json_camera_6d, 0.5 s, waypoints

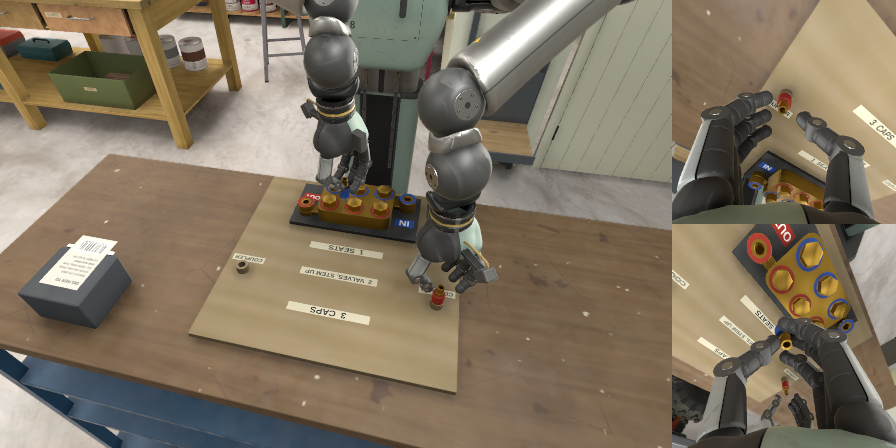R 15 -78 727, 10 65 75, 73 -56 39, 9, tips 0 -13 144, 23 3 145, 0 14 147, -23 0 145. L 173 91 647, 11 68 73, -94 31 -14, 28, tips 0 24 145, 23 -21 147, 0 -22 147, -23 -21 146. Base. Camera 618, -2 -70 -71
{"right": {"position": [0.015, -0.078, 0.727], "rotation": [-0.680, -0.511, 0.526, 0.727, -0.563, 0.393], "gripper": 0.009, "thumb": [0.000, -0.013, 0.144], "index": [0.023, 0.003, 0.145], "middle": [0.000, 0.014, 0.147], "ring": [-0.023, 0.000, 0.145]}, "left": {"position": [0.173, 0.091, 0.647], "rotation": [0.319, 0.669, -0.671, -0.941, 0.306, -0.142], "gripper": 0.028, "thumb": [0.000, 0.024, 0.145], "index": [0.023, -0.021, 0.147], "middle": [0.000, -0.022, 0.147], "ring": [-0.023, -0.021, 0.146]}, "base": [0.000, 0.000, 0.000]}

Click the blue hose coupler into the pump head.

{"right": {"position": [0.124, -0.110, 0.766], "rotation": [-0.717, -0.489, 0.497, 0.691, -0.593, 0.414], "gripper": 0.000, "thumb": [0.000, -0.008, 0.142], "index": [0.023, 0.003, 0.145], "middle": [0.000, 0.006, 0.144], "ring": [-0.023, -0.001, 0.145]}, "left": {"position": [0.174, 0.090, 0.647], "rotation": [0.318, 0.669, -0.671, -0.942, 0.305, -0.142], "gripper": 0.028, "thumb": [0.000, 0.024, 0.145], "index": [0.023, -0.021, 0.147], "middle": [0.000, -0.022, 0.146], "ring": [-0.023, -0.022, 0.146]}, "base": [0.000, 0.000, 0.000]}
